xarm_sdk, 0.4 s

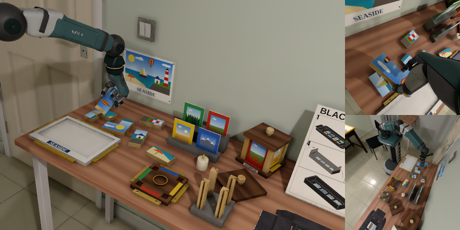R 208 647 97, -56 -13 -82, 77 26 -58, 27, tips 14 17 124, 15 74 125, 6 45 63. Base. Camera 928 -219 664, -40 78 -48, 86 50 11
arm.set_servo_cartesian([208.5, 647.2, 97.1, -144.8, -2.7, 106.7])
arm.set_gripper_position(240)
arm.move_thumb(14.0, 17.2, 124.2)
arm.move_index(15.0, 73.8, 125.2)
arm.move_middle(6.2, 44.7, 63.1)
base.move(0.0, 0.0, 0.0)

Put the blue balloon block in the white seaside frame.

arm.set_servo_cartesian([215.9, 616.0, 95.1, -141.9, 7.1, 80.9])
arm.set_gripper_position(107)
arm.move_thumb(14.9, 31.1, 122.2)
arm.move_index(16.5, 60.3, 122.5)
arm.move_middle(6.2, 44.8, 63.1)
